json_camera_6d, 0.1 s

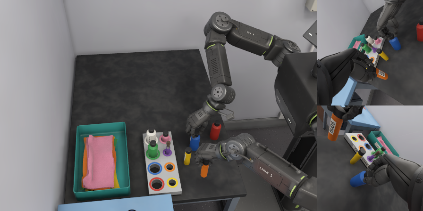R 151 113 1283, -3 68 73, -91 28 -29, 15, tips 13 26 105, 18 53 106, 4 54 106, -11 47 102, -23 49 92. L 169 195 1137, -2 68 73, 84 41 -36, 16, tips 12 -25 104, 18 -53 105, 3 -54 106, -11 -47 102, -23 -49 92. Base. Camera 1107, 3 -68 -73
{"right": {"position": [0.151, 0.113, 1.283], "rotation": [0.405, 0.674, -0.617, -0.914, 0.279, -0.295], "gripper": 0.015, "thumb": [0.013, 0.026, 0.105], "index": [0.018, 0.053, 0.106], "middle": [0.004, 0.054, 0.106], "ring": [-0.011, 0.047, 0.102], "little": [-0.023, 0.049, 0.092]}, "left": {"position": [0.169, 0.195, 1.137], "rotation": [0.547, -0.607, 0.576, 0.837, 0.413, -0.360], "gripper": 0.016, "thumb": [0.012, -0.025, 0.104], "index": [0.018, -0.053, 0.105], "middle": [0.003, -0.054, 0.106], "ring": [-0.011, -0.047, 0.102], "little": [-0.023, -0.049, 0.092]}, "base": [0.000, 0.000, 0.000]}

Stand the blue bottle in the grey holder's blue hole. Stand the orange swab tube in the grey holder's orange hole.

{"right": {"position": [0.150, 0.113, 1.283], "rotation": [0.405, 0.674, -0.618, -0.914, 0.279, -0.294], "gripper": 0.000, "thumb": [0.015, 0.044, 0.099], "index": [0.017, 0.042, 0.102], "middle": [0.004, 0.047, 0.103], "ring": [-0.011, 0.047, 0.102], "little": [-0.023, 0.049, 0.092]}, "left": {"position": [0.137, 0.189, 1.142], "rotation": [0.487, -0.627, 0.608, 0.873, 0.371, -0.317], "gripper": 0.001, "thumb": [0.013, -0.042, 0.099], "index": [0.017, -0.043, 0.102], "middle": [0.003, -0.048, 0.103], "ring": [-0.011, -0.048, 0.102], "little": [-0.023, -0.049, 0.092]}, "base": [0.000, 0.000, 0.000]}
